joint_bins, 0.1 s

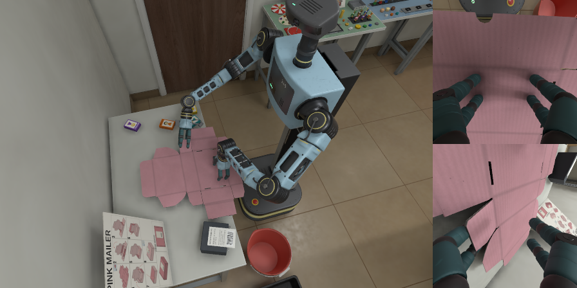R joints 21 27 -34 77 80 -50 -81, 531 -85 866, 31 73 -61, -3 65 76, 72, tips 18 -45 131, 19 44 131, -19 44 131, -19 -44 131. L joints 53 33 -96 102 45 -71 -11, 383 86 817, 14 0 -99, 1 100 0, 72, tips 19 45 131, 19 -44 131, -19 -44 131, -19 44 131. Torso joints 802. Base. Camera 542 646 2016, -13 -51 -85, -97 26 -1

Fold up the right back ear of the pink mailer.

134 125 124 127 124 123 137 164 128 128 128 128 128 128 128 128 128 128 128 128 129 125 131 120 141 125 118 163 128 128 128 128 128 128 128 128 128 128 128 128 128 128 128 128
